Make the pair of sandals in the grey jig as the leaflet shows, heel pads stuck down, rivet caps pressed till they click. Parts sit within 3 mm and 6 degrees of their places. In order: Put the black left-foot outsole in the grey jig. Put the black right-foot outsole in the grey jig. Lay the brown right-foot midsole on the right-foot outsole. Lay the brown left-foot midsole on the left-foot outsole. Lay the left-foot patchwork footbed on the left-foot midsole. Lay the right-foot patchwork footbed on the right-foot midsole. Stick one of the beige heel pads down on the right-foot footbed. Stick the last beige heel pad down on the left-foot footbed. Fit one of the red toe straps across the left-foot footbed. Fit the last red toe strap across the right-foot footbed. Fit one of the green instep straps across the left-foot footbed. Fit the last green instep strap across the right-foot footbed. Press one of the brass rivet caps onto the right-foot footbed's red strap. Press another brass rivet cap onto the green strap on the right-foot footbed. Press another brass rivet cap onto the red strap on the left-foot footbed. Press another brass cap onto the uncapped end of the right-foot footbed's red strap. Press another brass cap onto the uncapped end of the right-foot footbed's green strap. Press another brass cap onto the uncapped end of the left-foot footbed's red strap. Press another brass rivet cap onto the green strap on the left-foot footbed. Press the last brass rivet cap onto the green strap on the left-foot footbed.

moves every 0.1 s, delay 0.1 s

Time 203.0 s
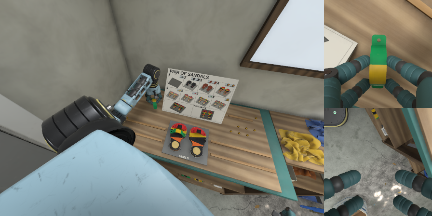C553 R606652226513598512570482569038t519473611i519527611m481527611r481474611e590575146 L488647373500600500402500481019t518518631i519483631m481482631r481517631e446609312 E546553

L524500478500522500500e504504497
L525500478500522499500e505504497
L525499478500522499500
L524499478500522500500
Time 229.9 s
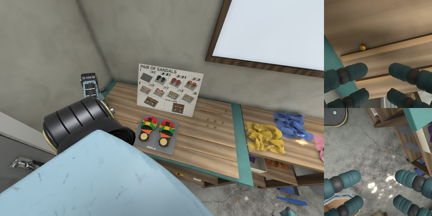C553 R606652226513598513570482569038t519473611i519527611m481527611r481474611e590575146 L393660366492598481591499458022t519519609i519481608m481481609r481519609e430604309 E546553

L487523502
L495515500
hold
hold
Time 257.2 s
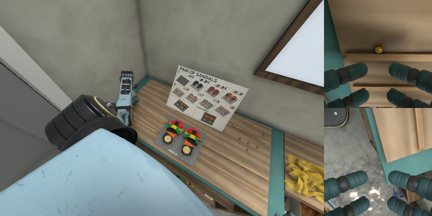C553 R606652224512599512572483567022t519481609i519519609m481519609r481482609e587577144 L441667383489598482585500448022t519519609i519481608m481481609r481519609e456607317 E547553

L500521498
L500520499
L499516499
L499512499
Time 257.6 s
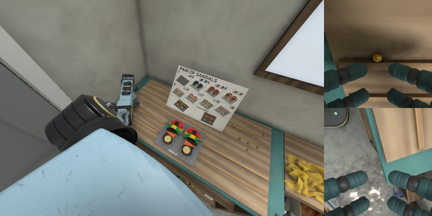C553 R606652224512599512572483567022t519481609i519519609m481519609r481482609e587577144 L441673383489598482585500448022t519519609i519481608m481481609r481519609e456607318 E547553

L499509499
hold
L500503499
Lt500500501i500500501
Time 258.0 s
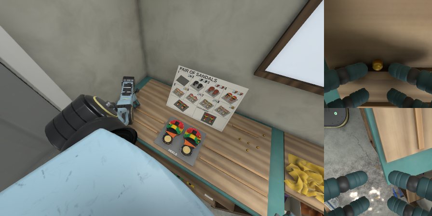C553 R606652224512599512572483567022t519481609i519519609m481519609r481482609e587577144 L441677383489598482585500448022t519519609i519481608m481481609r481519609e456606318 E547553

hold
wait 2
Lt500495500i500505500m500505500r500495500
hold
Lt500495500i500505500r500495500
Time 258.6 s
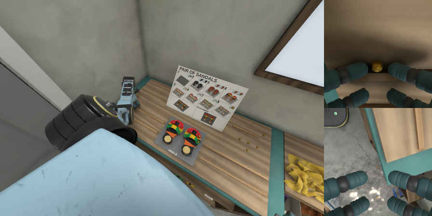C553 R606652224512599512572483567022t519481609i519519609m481519609r481482609e587577144 L441677383489598482585500448018t519517609i519483609m481483609r481517609e456606318 E547553

Lt500495500i500505500m500505500r500495500
Lt500495500i500505500m500505500r500495500
Lt500495500i500505500m500505500r500495500
Lt500501500i500499500m500505500r500495500
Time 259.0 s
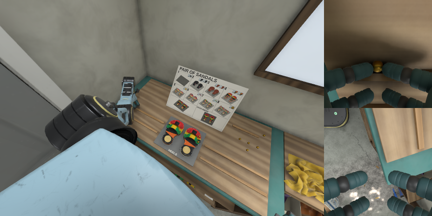C553 R606652224512599512572483567022t519481609i519519609m481519609r481482609e587577144 L441677383489598482585500448007t519511609i519488609m481489609r481511609e456606318 E547553

Lm500505500r500495500
Li500499499m500505500r500495500
Lt500497499i500503499m500501499r500499499
Lt500496498i500505497m500502497r500498497
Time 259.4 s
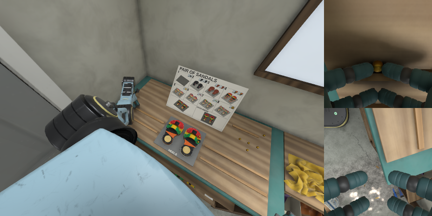C553 R606652224512599512572483567022t519481609i519519609m481519609r481482609e587577144 L441677383489598482585500448009t519512609i519487609m481493609r481507609e456606318 E547553

Li500505498
L499498499
L499497499
L499496499t500498500
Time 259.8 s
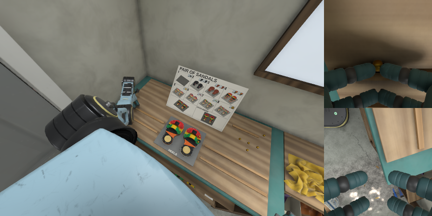C553 R606652224512599512572483567022t519481609i519519609m481519609r481482609e587577144 L441677383489598482585500448003t519509608i519490608m481494608r481507608e456606318 E547553

L500494499r500498499
L500492499i500503499m500503499r500497499
L500489499t500498499i500504498m500503498r500496498
L500486499t500497498m500504498
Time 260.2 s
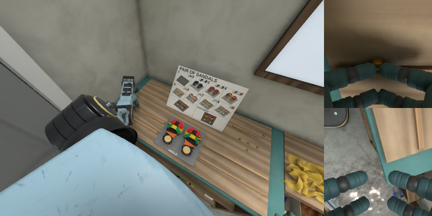C553 R606652224512599512572483567022t519481609i519519609m481519609r481482609e587577144 L441675383489598482585500448002t519509608i519490608m481494608r481506608e456607318 E547553

L502483498500501500500
L506480496500505500500
L512478493500509500500
L520478490499515500500t500496498i500506497m500505497r500495497
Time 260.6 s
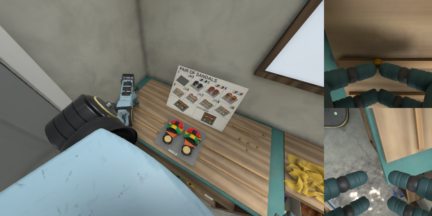C553 R606652224512599512572483567022t519481609i519519609m481519609r481482609e587577144 L442670382489598483584500445002t519509608i519490608m481494608r481506608e456609315 E547553

L527481486499519500500t500496497i500507496m500506496r500494496
L533484483499524500500t500495497i500508495
L539487480499528499500t500495496i500509493m500507494r500493494
L544489478499532499500t500494496i500510493m500508494r500492494
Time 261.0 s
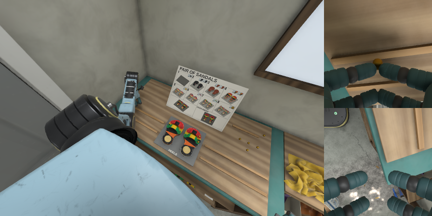C553 R606652224512599512572483567022t519481609i519519609m481519609r481482609e587577144 L451664378485598486570501429002t519508609i519490609m481494608r481506608e459613309 E547553

L547492477499534499500t500494495i500510492m500509493r500491493
L549494476500535499500i500511492
L549496476500535499500
L549498475499536500500
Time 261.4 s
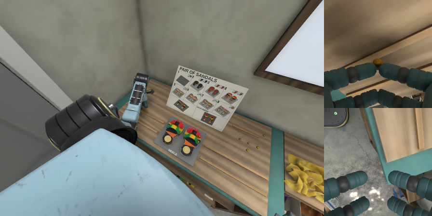C553 R606652224512599512572483567022t519481609i519519609m481519609r481482609e587577144 L465661372481598492540501408002t519508608i519490609m481495607r481505607e460616301 E547553

L549499475499536500500
L549499475499536500500
L548500475499535499500
L548500476499535499500
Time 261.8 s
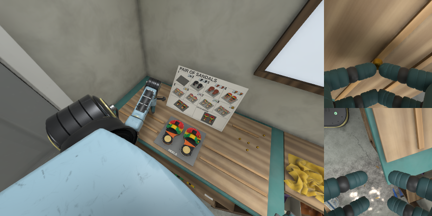C553 R606652224512599512572483567022t519481609i519519609m481519609r481482609e587577144 L481661364479598500502500400002t519508608i519490609m481495607r481505607e461618295 E547553

L548501476499536499500
L548501476500536499500
L548501476500535499500
L546501477500534499500
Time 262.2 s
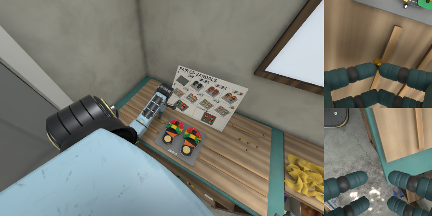C553 R606652224512599512572483567022t519481609i519519609m481519609r481482609e587577144 L496661357480598508463500407002t519508608i519490609m481495607r481505607e461619293 E547553

L541502479499531499500
L533504483499525499500t500494497i500511491
L522507488500517499500
L512508493500510499500
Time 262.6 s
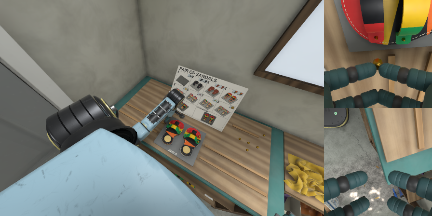C553 R606652224512599512572483567022t519481609i519519609m481519609r481482609e587577144 L509662351484598513435500424002t519508608i519490609m481495607r481505607e462619293 E547553

L505506497t500496497i500508493m500506496r500494496
Lt500497498i500505495m500503498r500497498
hold
Li500505496
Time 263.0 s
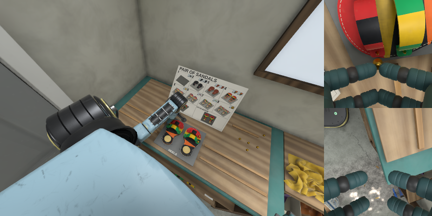C553 R606652224512599512572483567022t519481609i519519609m481519609r481482609e587577144 L511664350485598514431500428002t519509609i519491608m481494608r481506608e462619292 E547553

hold
hold
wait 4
L498505500
L498510501
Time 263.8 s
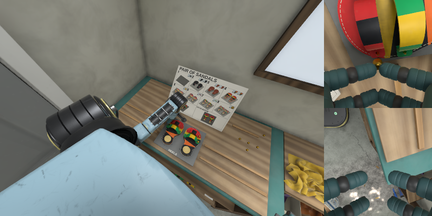C553 R606652224512599512572483567022t519481609i519519609m481519609r481482609e587577144 L511664350485598514431500428002t519509609i519491608m481494608r481506608e462619292 E547553

L498512501
L498511500
L498509499
L499507499
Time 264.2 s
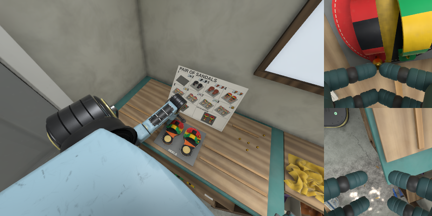C553 R606652224512599512572483567022t519481609i519519609m481519609r481482609e587577144 L511667350485598514431500428002t519509609i519491608m481494608r481506608e462619292 E547553

L499505500
hold
L499501500
hold
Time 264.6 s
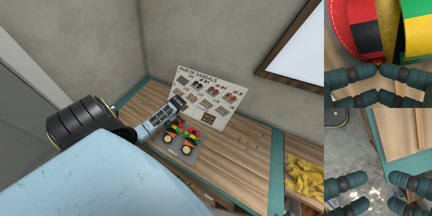C553 R606652224512599512572483567022t519481609i519519609m481519609r481482609e587577144 L511669350485598514431500428002t519509609i519491608m481494608r481506608e462619292 E547553

hold
L499502500t500495496i500507495m500506496r500494496
L499504500t500493494i500510493m500509493r500491493
L499506500
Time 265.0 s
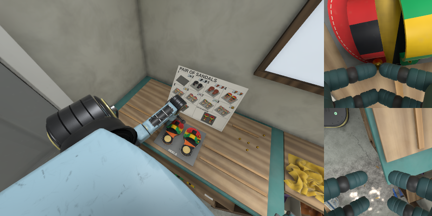C553 R606652224512599512572483567022t519481609i519519609m481519609r481482609e587577144 L511669350485598514431500428002t519509609i519491608m481495608r481506608e462619292 E547553

L499508500m500509493r500491493
L499510499t500492494i500513490m500511491r500489491
L499510500t500490493i500515488m500513489r500487489
L499510500t500489492i500516487m500515487r500485487
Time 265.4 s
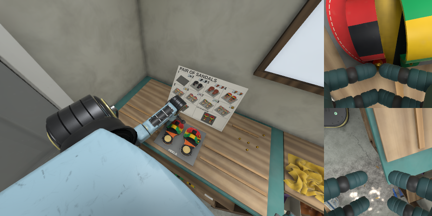C553 R606653224512598513572483567022t519481609i519519609m481519609r481482609e587577145 L512670351486598515431501428002t519509608i519490608m481495608r481505608e462619293 E547553

L499509500t500488491i500518485m500516485r500484485
L499506500t500487490i500520483m500517483r500483483
L499502500t500486489i500521481m500518481r500482481
L499499500m500518482
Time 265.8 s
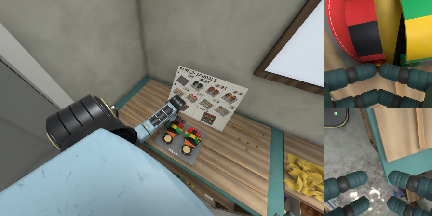C553 R606652224512598513572483567022t519481609i519519609m481519609r481482609e587577145 L512670351487598514431501428002t519508607i519490608m481495607r481505607e462619293 E547553

L499496500
L499495500
hold
L499496499t500488490i500518484m500515486r500485486
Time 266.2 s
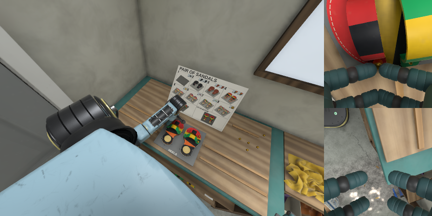C553 R606652224512599512572483567022t519481609i519519609m481519609r481482609e587577144 L511669350485598514431500428002t519509609i519491609m481495607r481505607e462619292 E547553

Lt500490492i500514488m500512490r500488490
Lt500493495i500510492m500508494r500492494
L499499500
hold
Lm500509493r500491493
hold
Re489515499
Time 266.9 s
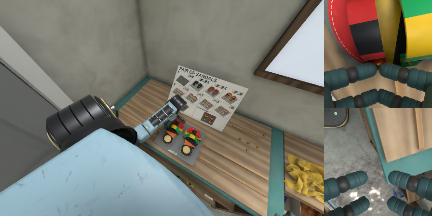C553 R606652224512599512572483567022t519481609i519519609m481519609r481482609e587577144 L511669350485598515431500428002t519509609i519491609m481495608r481505608e462619292 E547553

Re476531498
Re463545500
Re456552504
Re451553511
